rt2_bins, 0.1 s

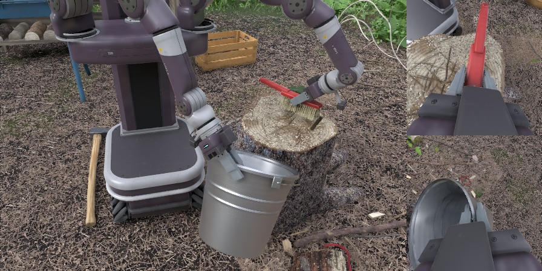R 523 203 496, 58 44 -69, 69 -72 12, 14. L 175 552 489, -62 -32 -71, -47 88 0, 40. Camera 1077 -19 1024, -80 18 -57, 22 98 0

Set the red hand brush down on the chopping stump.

0 128 128 128 128 128 128 255 128 128 128 128 128 128 174
